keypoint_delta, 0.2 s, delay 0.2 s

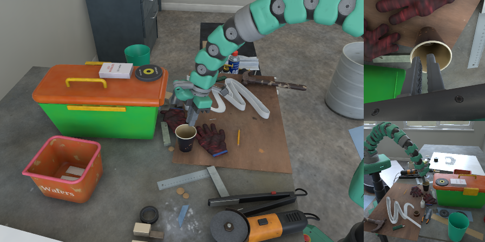R 28 683 763, -21 97 -8, 39 0 -92, 9. Camera 1600, 0 67 74, 100 0 0

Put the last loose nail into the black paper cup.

R572508569462488505465488479
